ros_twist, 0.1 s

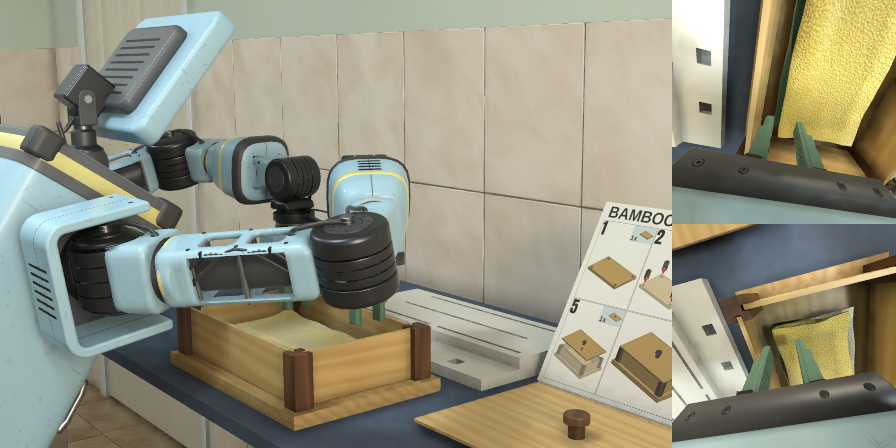R 466 -290 113, -1 -2 -100, -100 0 1, 33. L 467 -90 95, 0 0 -100, -100 0 0, 29. Base. Camera -398 -1457 503, 56 81 -17, 82 -57 -2

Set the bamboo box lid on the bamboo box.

right_twist: {linear: {x: 0.029, y: -0.138, z: 0.062}, angular: {x: 0.00, y: 0.00, z: 0.00}}
right_gripper: {position: 0.038}
left_twist: {linear: {x: 0.007, y: 0.009, z: 0.118}, angular: {x: 0.00, y: 0.00, z: 0.00}}
left_gripper: {position: 0.031}
cmd_vel: {linear: {x: 0.000, y: 0.000}, angular: {z: 0.00}}
